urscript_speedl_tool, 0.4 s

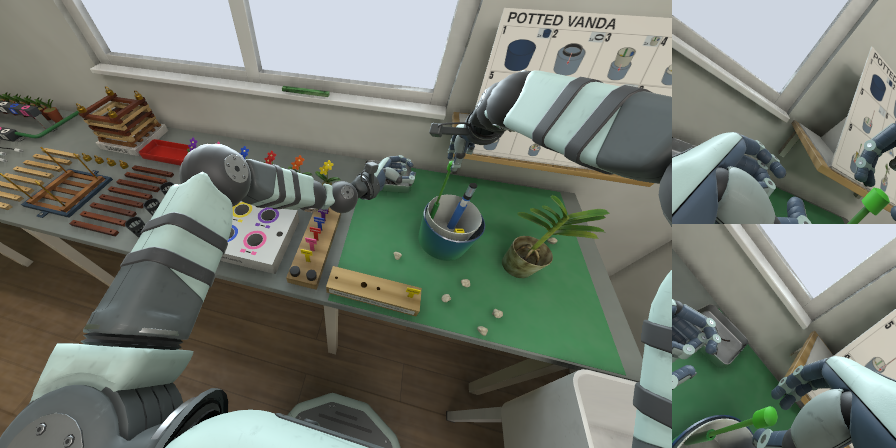R 263 382 482, 1 100 -1, 25 1 97, 30, tips 12 18 105, 19 60 105, 5 60 105, -8 34 55. L 192 431 509, 100 5 -3, -3 -5 -100, 13, tips 14 -21 91, 14 -58 92, 5 -37 62, -8 -34 55. Base. Head 15 51. Camera 1445, 0 78 62, 100 0 0

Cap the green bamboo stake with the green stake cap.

speedl(in_tool([0.001, 0.000, 0.017, 0.00, 0.00, 0.00]), a=5) # right
rq_move(162) # right
set_thumb([0.000, 0.000, 0.000]) # right
set_index([0.000, 0.000, 0.000]) # right
set_middle([0.000, 0.000, 0.000]) # right
set_ring([0.000, 0.000, 0.000]) # right
speedl(in_tool([0.001, 0.001, 0.000, 0.00, 0.00, 0.00]), a=5) # left
rq_move(212) # left
set_thumb([0.000, 0.000, 0.000]) # left
set_index([0.000, 0.000, 0.000]) # left
set_middle([0.000, 0.000, 0.000]) # left
set_ring([0.000, 0.000, 0.000]) # left
set_base([0.000, 0.000, 0.000])
set_head([0.00, 0.00])
